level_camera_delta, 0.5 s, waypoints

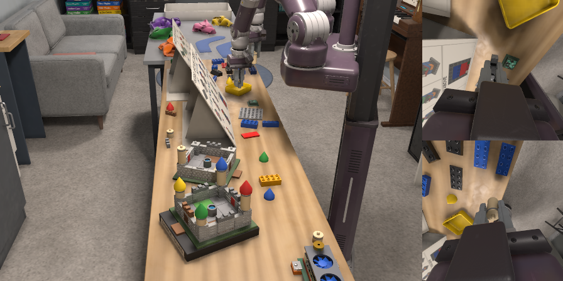R 208 653 2038, 0 100 1, 87 0 49, 24. L 116 676 1730, 0 100 1, 97 0 23, 12. Base. Camera 770, 0 48 88, 100 0 0

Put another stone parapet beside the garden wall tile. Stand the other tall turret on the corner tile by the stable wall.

R499445379499486500476 L486461352499488500489 B500500500
